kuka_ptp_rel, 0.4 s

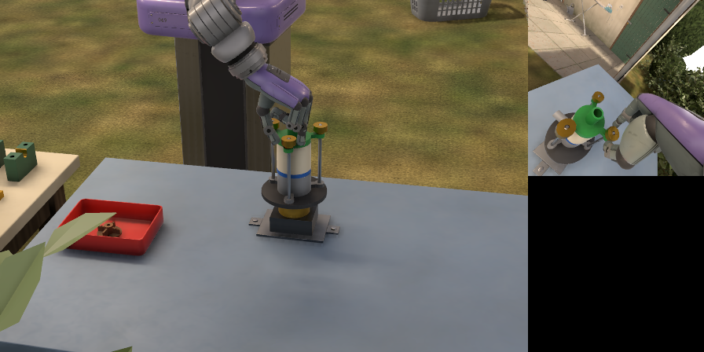R joints -27 90 183 36 -81 -78, 605 409 1000, 1 0 -100, -21 98 0, 9, tips 15 27 122, 15 69 123, 7 32 71, -7 28 65, -17 31 57. Torso joints 702. Base. Camera 1735 777 1561, -83 -30 -47, -33 94 -2

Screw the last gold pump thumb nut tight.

PTP_REL {A1 -2.44, A2 0.06, A3 83.0, A4 -4.99, A5 -25.49, A6 -35.98}
GRIP(3.9)
SET_thumb({thumb_x -0.1, thumb_y 4.8, thumb_z -0.2})
SET_index({index_x 0.1, index_y -5.7, index_z -0.8})
SET_middle({middle_x -0.8, middle_y 3.8, middle_z 16.3})
SET_ring({ring_x -0.8, ring_y 4.2, ring_z 14.0})
SET_little({little_x -1.8, little_y 1.8, little_z 13.3})
